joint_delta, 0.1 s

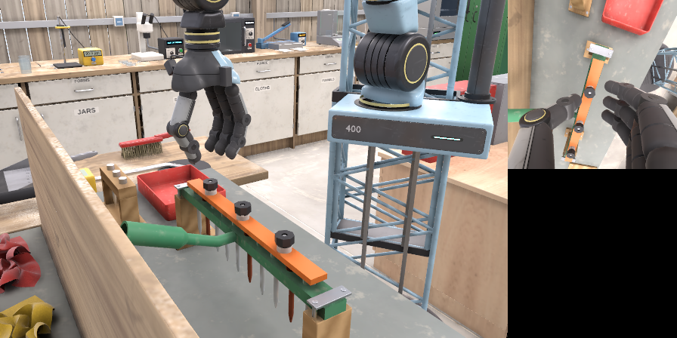R joints 28 15 -1 121 0 44 172, 520 -253 234, 0 0 -100, -93 37 0, 37, tips 0 -31 176, 30 29 178, 0 29 178, -30 29 178. Torso joints 523. Camera 1210 144 495, -85 -38 -36, -40 92 -1

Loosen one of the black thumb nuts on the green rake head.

R422505416499533499502501t500500500i500500500m500500500r500500500
